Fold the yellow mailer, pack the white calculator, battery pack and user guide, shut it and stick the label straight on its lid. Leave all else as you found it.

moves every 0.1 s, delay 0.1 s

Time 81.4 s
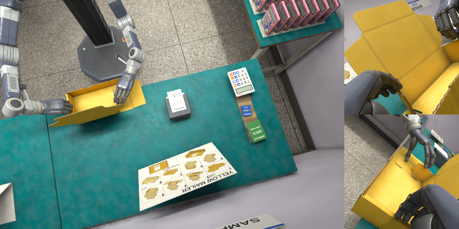C579 R358768312502600500596498528025t515527624i521566625m504568626r487568621l472570609e302733368 L426779331468578446522561576086t512502624i521401625m504401625r488400622l472400605e429784445

R499514500m499502500 L492513497509507499500t505526491i499488496m501483496r500489498
L491511496512510498500t505527491i499487496m501482496
Ri501510502m499502501 L492508497510513499500t505526490i498491496m502483495l500496498
L495504499505513502500t503514495i499505502m500506502r500505501l499500500
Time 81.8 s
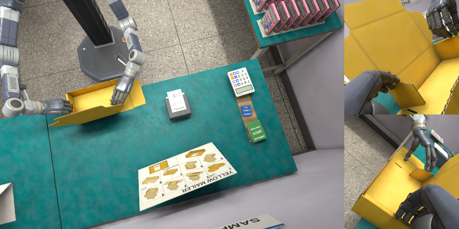C579 R358768312502600500596498529026t515527624i521567625m504569625r487568621l472570609e301733368 L424779330466585459533551579096t513511623i521387621m504387623r488390620l473397603e433781440

Rm500501501 L497498502498512505500t501501499i500508503m500507502r500499500l499495497
L498488502496509505500t500492502m499507502
Ri500510503m500501502 L498476498500507502500t500489503i501504501m500501500
Rm500501502 L497477496503504499500t500492502i500503501m500501500
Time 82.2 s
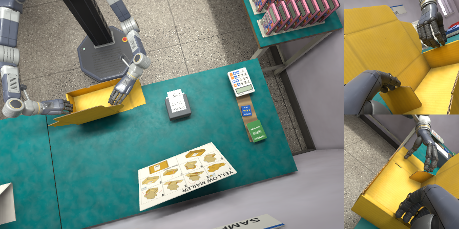C579 R358768312502600500596498529026t515527624i522567625m504568625r487568621l472570609e301733368 L423776331456583465542553574096t515514621i520394624m504392624r488389620l472393600e437777434

L498489497t500494501
Rm500501501 Lt500506499i500495498m500497499
Lt500508498
Ri499511502m500500501
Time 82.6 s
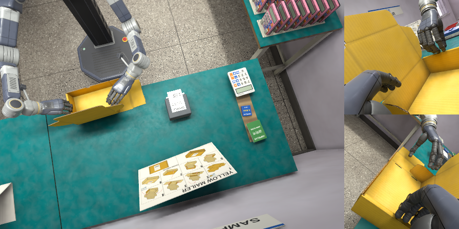C579 R358768312502600500596498529026t515527624i521566626m504568626r487568621l472570609e301733368 L422771330457585469545550574096t515512622i521394623m504391624r488389620l472392600e440774430

hold
Ri499512502 Li500499500
R501510501500501502500t500493500i499519501m501507501r500507500l500506500 L502498503502500498500
R504499502500503502500t500485500i499530499m501516500r500515500l500514500 L508493513506500494500
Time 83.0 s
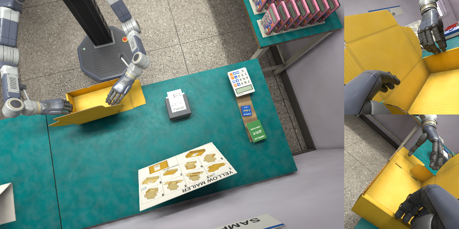C579 R358768312502600500596498529026t515527624i521566626m503568626r487568621l472570609e301733368 L422771330457585469545550574096t515516621i521390622m504390623r488389620l472392600e440774430

R511489505500507502500t500479500i500526497m501528500r500515501l500520499 L512488522508499491500
R522485508499512501500i501508498m500522499r500515500l500515499 L513487528509499490500
R529488510499516501500i501497500m500508499 L512488532509499489500
R529495509500517501500i500493501m499499500 L511491534508498489500e513497508
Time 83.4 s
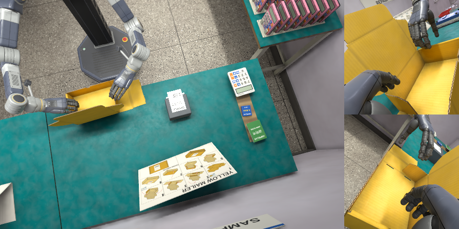C579 R365764314500600500599500515073t515506624i521595625m505593625r487586622l472591609e301735368 L428767340469593479550534580096t515516621i521390622m504390623r488389620l472392600e444772431

R526502507500517500500m500497501r500502500e501507502 L508495536508498490500
R522508507500517501500 L504497538506499492500
R517516506500515501500m500499500 L500499540504499493500
R511529505500509500500 L496503541502499494500
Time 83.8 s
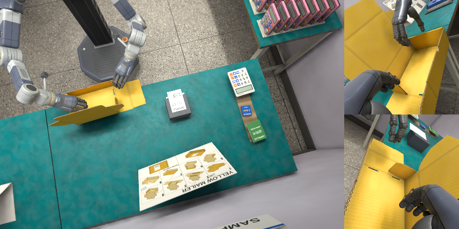C579 R375766317498600500599502490071t515504624i521589626m504590626r487590622l472591608e301738370 L432765356483598487551520584096t515516621i521390622m504390623r488389620l472392600e447773436

R505539502500504500500 L493507540500500496500
R501544501 L492512538498500497500
R499539501 L493517532498500497500
R499523501499500500500 L495524520
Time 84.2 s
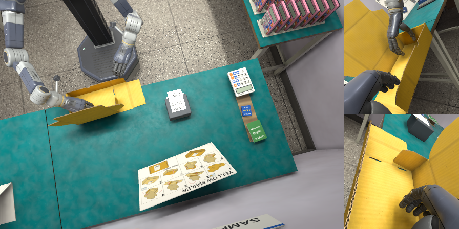C579 R378783317498600501599502484070t515504624i521589626m504590625r487590622l472591608e302747373 L429769373490598486551518584096t515516621i521390622m504390623r488389620l472392600e442780447

R499510501 L498528508
R499508501 L500529500500500500500
R499511501 L503524494
R499514501i501501500 L510512487502500499500
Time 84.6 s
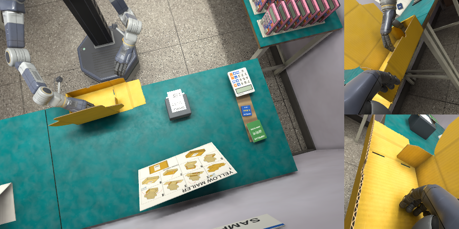C579 R378786317500600499599500484069t515504624i521589625m504588625r487590622l472591608e302750375 L429780376490598485551517584096t515516621i521390622m504390623r488389620l472392600e431786456

R499515501 L515502480503500498500
Rm500502501 L514497475503500498500
R498516501 L510497473503500498500
L505497472503501497500
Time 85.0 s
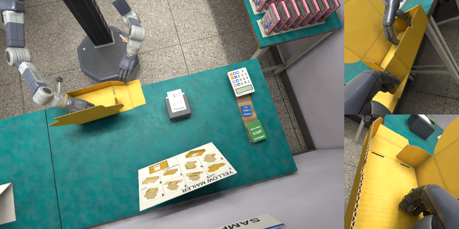C579 R378786317501600499599499483070t515503624i521588625m504588625r487590622l472591608e302750375 L434781368493599490552513585096t515516621i521390622m504390623r488389620l472392600e437783451

Ri500503500m499504501 L500496472504502497500r499500499
L495496472504502497500
Ri500504500 L491497473504502497500
Rt499502501m499505502 L486497476505501497500
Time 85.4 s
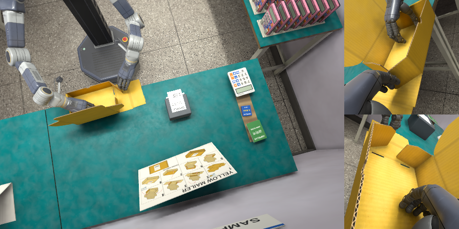C579 R378786317501600499599499484070t515503624i521588625m504588625r487590622l472591608e302750375 L434780356497600496555505584096t515516621i521390622m504390623r487390619l472392600e444776440

L481497479506500496500
Rm499506502 L477496483507500495500e503484475
Ri500505500e499501500 L474495488508500495500e501484476
Rt499502500 L473495493508500494500
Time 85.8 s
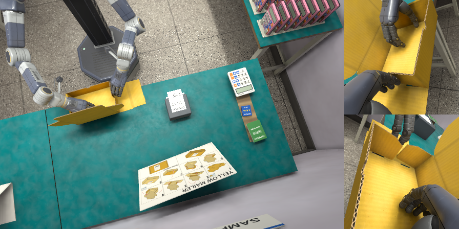C579 R378786317500600499599500484069t515504625i521588625m504587625r487590622l472591608e302750375 L425778348504600506555493583096t515516621i521391623m504390623r487390619l472392600e446769429

Rm499507502 L472495497508500494500
L473495502508500495500i501498499
R498516501t499503500m499507502 L474496508507501496500
Rm499508502 L478497514506503497500
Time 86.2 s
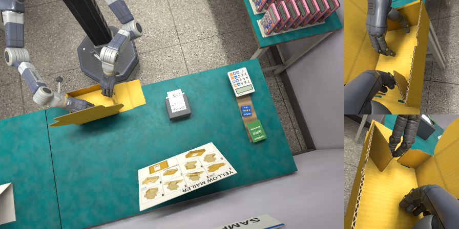C579 R378786317500600499599500484072t515503624i521592625m504587625r487590622l472591608e301749374 L412776349513597519554477581096t515516621i521390622m504390623r487390619l472392600e443763418

L484498515504503498500
Ri500499500m498509502 L492499508502502499500
Ri500497500
Rm498510502 Li502501500
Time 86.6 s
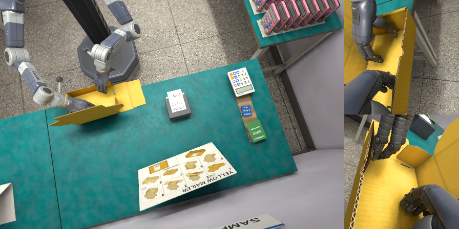C579 R378786317500600499599500484072t515503624i521592625m504587625r487590622l472591608e301749374 L408775353516596522555473579096t515516621i520389621m504390623r487390619l472392600e442763418

Rt499504500i500497500 Li503501500
Ri500497500m498511502 L499494500t500506497i503493495m500493496r500492496l500493494
L500476499t501513493i503483487m500484489r500486491l499488489
Rt499505500m498512502 L504466499498500501500t500519487i503479481m500481486r501483487l498485485
Ri500498501 L514476504495498504500t500514490i501484485
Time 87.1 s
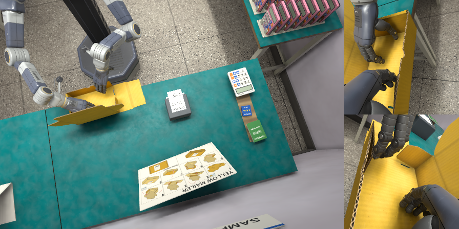C579 R378786317500600499599499484071t515503624i521590625m504588625r487590622l472591608e301750375 L408770353516596522556473578096t516522618i522382616m504383619r487382615l472388596e442761415

Rm498512502 L525491510491496507500t498507492i499495496r500493494
Rt499504501i500497501 L531501514488494510500t500502496i498501502l498495494
Ri500497500m498512502 L533507516487493511500i498503504r500498499l499497496
L533510516487493511500l499497496
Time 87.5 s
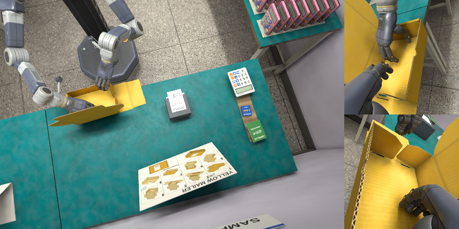C579 R378786317501600499599499484070t515504624i521590626m504589625r487590622l472591608e301750375 L417764357505599510553489584096t515536607i522369605m504369608r488370605l470378587e445765422

L531511516487494511500
L528513517487494511500
L525517519488493511500
Rm499512502 L522523523488493512500
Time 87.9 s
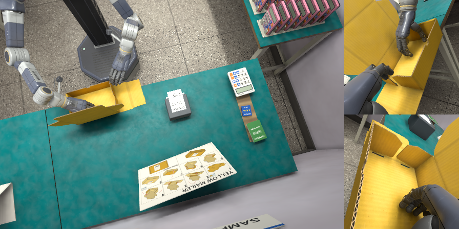C579 R378786317500600499599499484070t515504625i521588625m504589625r487590622l472591608e301750375 L430769364488599489544515589096t516536606i521370607m504369608r488369605l470376585e442778442

L520530527488494512500
Ri500499500 L517537528488494512500
L512541524488493512500
L507543516488493512500
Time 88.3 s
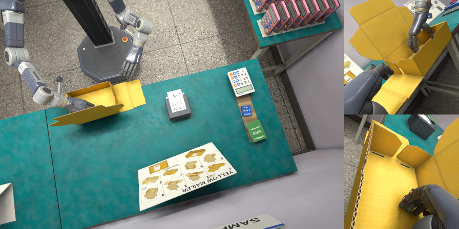C579 R378786317500600499599499484070t515504625i521588625m504589625r487590622l472591608e301750374 L438781374472591469530539587096t516536606i521370607m504369608r488369605l470376585e424788460

Rt499504500i501500500 L501544509488494512500
Ri500501500m499512501 L494547503487494511500
L490545496487494509500
L490538489489494507500
